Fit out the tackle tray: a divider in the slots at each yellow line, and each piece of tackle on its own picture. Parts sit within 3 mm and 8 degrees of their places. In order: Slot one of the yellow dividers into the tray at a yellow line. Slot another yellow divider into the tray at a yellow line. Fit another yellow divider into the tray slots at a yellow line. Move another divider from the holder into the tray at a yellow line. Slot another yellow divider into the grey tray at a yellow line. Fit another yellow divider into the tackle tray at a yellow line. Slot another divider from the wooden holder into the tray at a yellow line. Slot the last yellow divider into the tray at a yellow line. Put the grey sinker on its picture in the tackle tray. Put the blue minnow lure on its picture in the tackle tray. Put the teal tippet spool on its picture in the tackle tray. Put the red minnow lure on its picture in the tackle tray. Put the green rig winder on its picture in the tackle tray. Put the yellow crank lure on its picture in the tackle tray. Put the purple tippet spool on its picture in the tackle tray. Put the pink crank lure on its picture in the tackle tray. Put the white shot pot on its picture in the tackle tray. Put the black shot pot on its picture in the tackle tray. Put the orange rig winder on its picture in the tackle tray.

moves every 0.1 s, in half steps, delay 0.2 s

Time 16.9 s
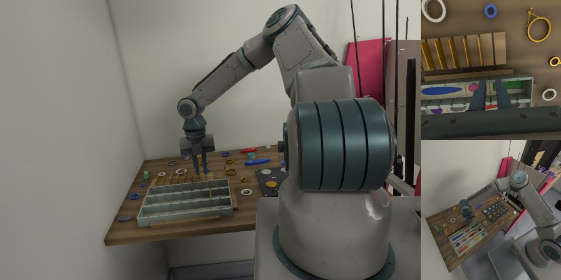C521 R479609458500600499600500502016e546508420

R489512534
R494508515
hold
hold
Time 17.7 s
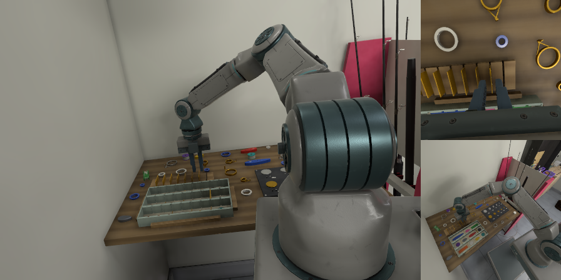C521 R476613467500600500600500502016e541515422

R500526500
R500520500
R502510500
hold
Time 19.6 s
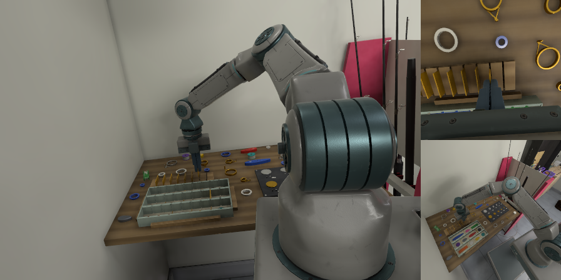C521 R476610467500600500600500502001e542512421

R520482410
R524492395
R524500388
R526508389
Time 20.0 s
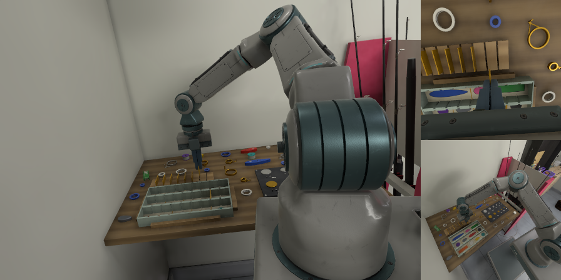C521 R480605452500600501600500502001e549500416

R526514389
R523518399
R519518414
R515514440
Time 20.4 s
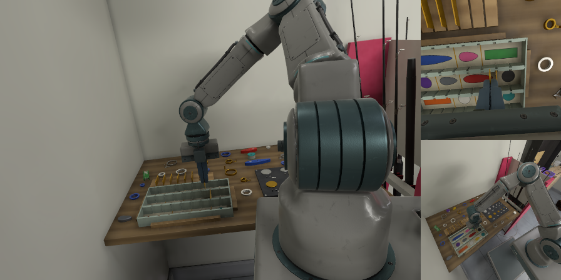C521 R485607428500600500600500502001e551491411

R510510461
R504506483
hold
hold
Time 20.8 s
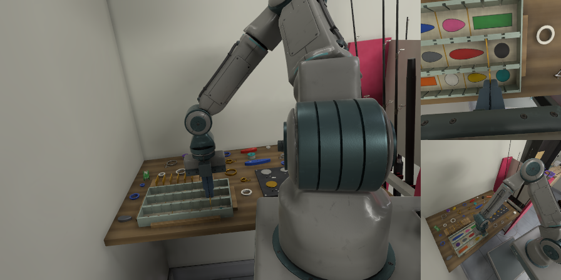C521 R488610417500600500600500502001e550489410

hold
R498502500
R496504499
R494508499
R496510499
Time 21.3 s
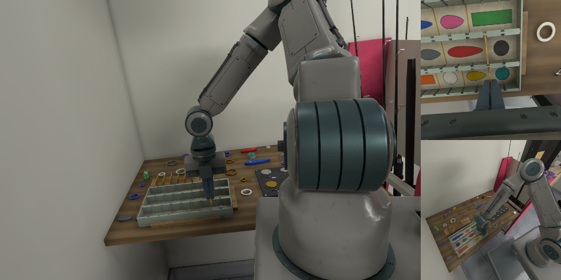C521 R488610416500600500600500502001e550489410

R498512500
R500512500
R500512498
R500512498
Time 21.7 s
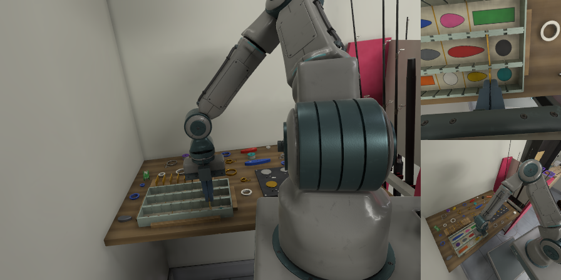C521 R487612416500600500600500502001e549491411

R500512500
R500512500
R500512500
R500512500
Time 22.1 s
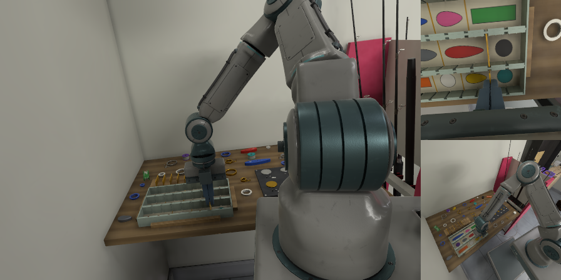C521 R487615416500600500600500502001e548492412

R500512500
R500512500e506518508
R500508500500500500515e508520508
Re507510504
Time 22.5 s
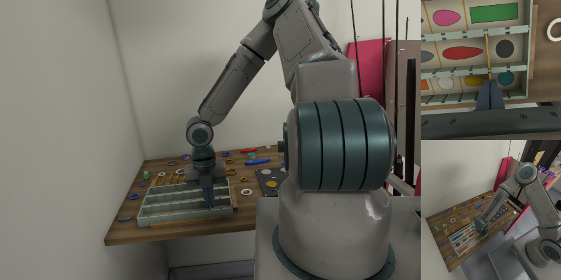C521 R487618416500600500600500502001e548495414

hold
R500500500
hold
hold
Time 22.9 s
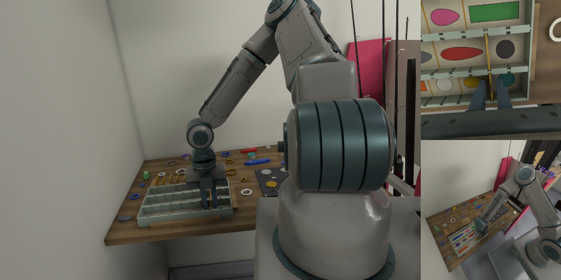C521 R487618416500600500600500502016e549496414

R500492500
R500484500
R500474500
R500470502
R496464516
R488462532
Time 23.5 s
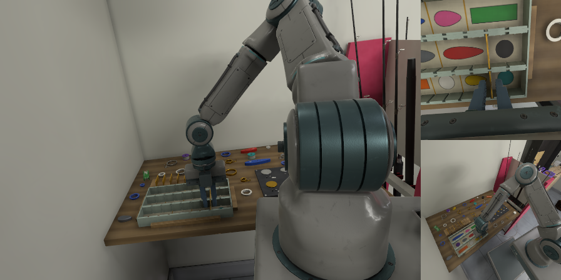C521 R487615416500600500600500502016e550494413

R478470563
R469480591
R463492606
R460500610
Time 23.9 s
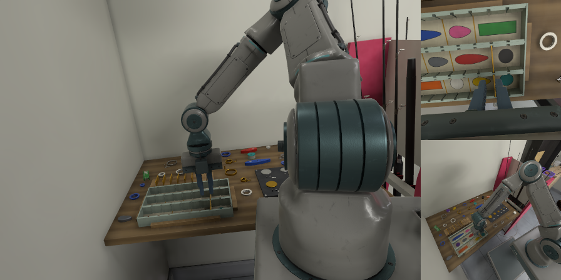C521 R484608426500600500600500502016e551494413

R460510612
R462516612
R467520601
R470520585
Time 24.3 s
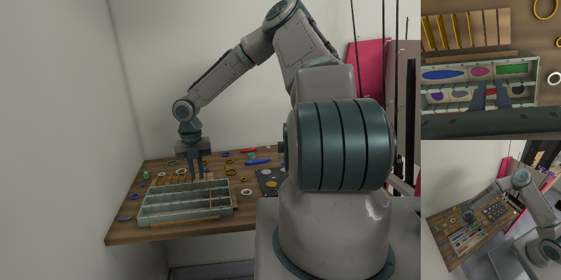C521 R476607446500600499600500502016e546503418

R479516561
R486512538
R494506517
hold
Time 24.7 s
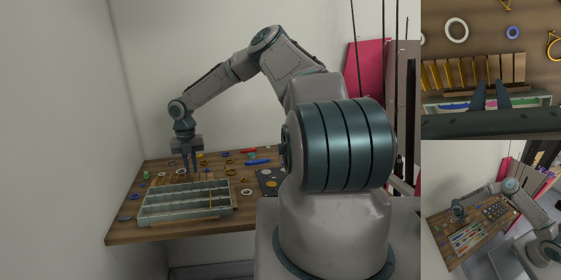C521 R470611464500600499600500502016e538515422

hold
hold
R500508502
R500518502
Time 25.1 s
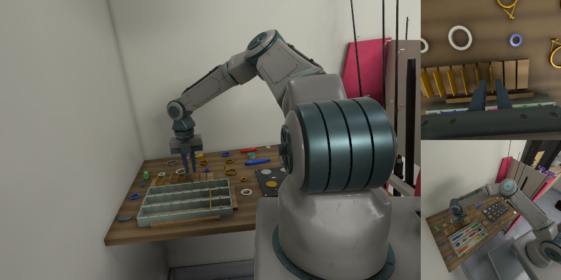C521 R469612467500600500600500502016e537517422

R502526500
R502528500
R500520500
R498510500
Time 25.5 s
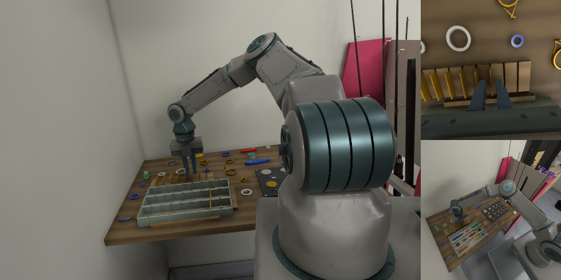C521 R469615467500600500600500502016e536519423

hold
hold
R500500500500502500484
hold
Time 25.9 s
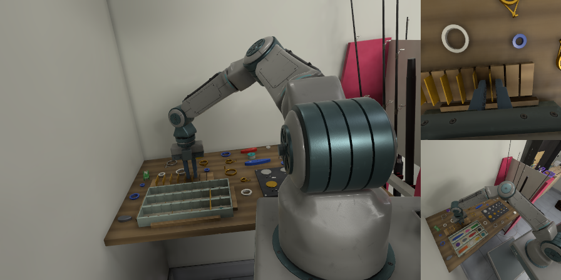C521 R469618467500600500600500502016e536520423

hold
hold
hold
hold
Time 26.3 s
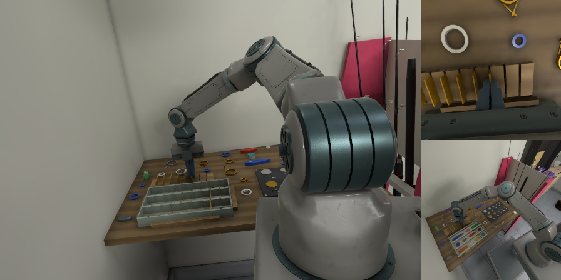C521 R469618467500600500600500501001e536520423

R500488500
R500474500
R500460500
R500454498
R507460487
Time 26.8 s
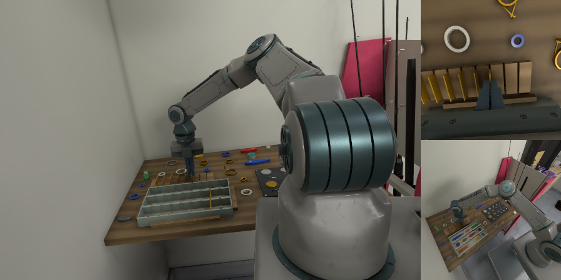C521 R469613467500600500600500501001e536518423

R514470470
R524482446
R532490428
R536504422
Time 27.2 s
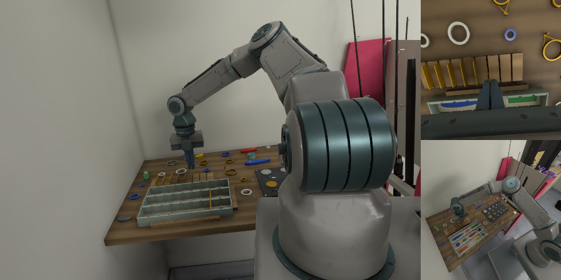C521 R472607461500600500600500502001e541510420

R534514430
R523518448
R515512467
R506508485
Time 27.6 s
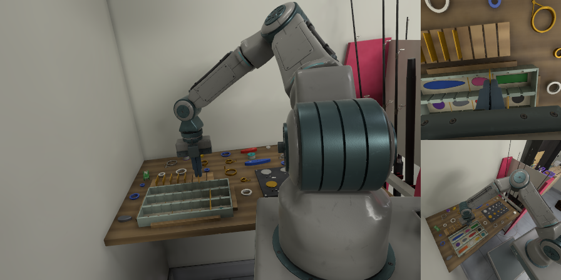C521 R479609447500600500600500501001e548503417

hold
R500500500
hold
R500500500500498500500
R498504501
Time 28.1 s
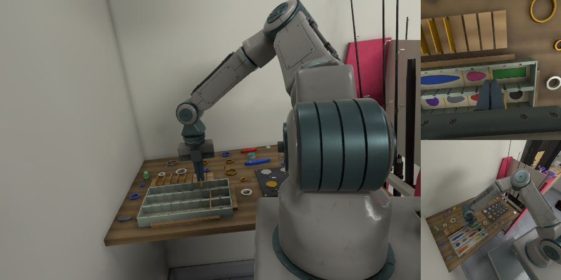C521 R480610445500600500600500501001e548503417

R494506500
R496510501
R498512500
R500512500
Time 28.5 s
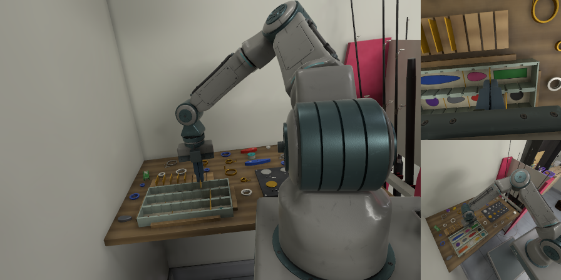C521 R479611445500600500600500502001e548503417

R500510500
R500510500
R500512500
R500512500
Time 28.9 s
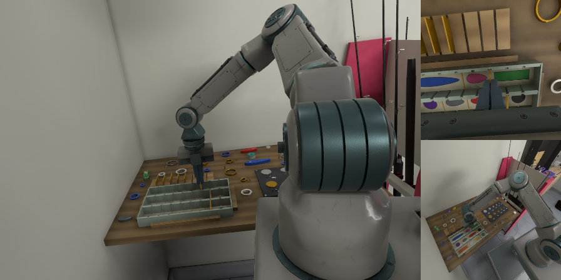C521 R479614445500600500600500502001e547505418

R500512500
R500512500
R500512498
R500512498
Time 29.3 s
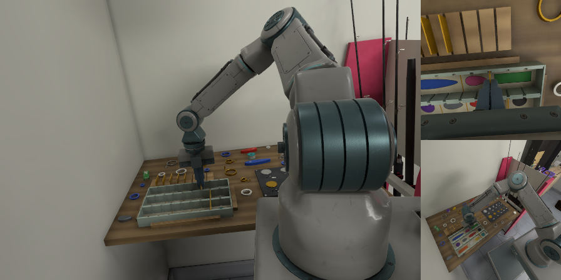C521 R479616445500600500600500502001e547507419

R500510500500500500515
R500506500
hold
hold
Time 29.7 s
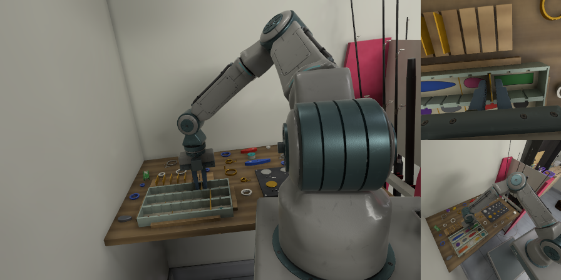C521 R479618445500600500600500502016e546508419

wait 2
R500492500
R500484500
R500474500
R498470501
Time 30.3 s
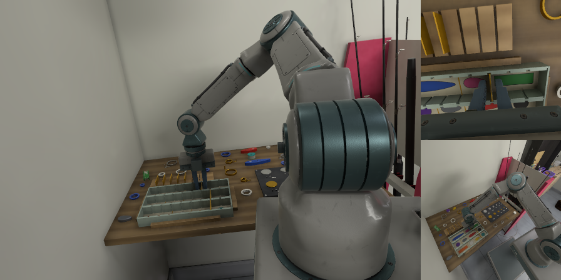C521 R479617445500600500600500502016e547507419

R491468512
R481468528
R462478552
R445490571
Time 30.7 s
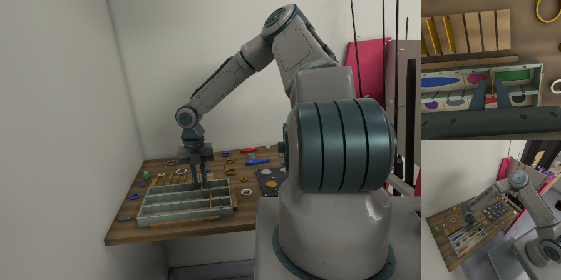C521 R478611446500600500600500502016e546505418

R442504576
R448514569
R465516551
R478514532
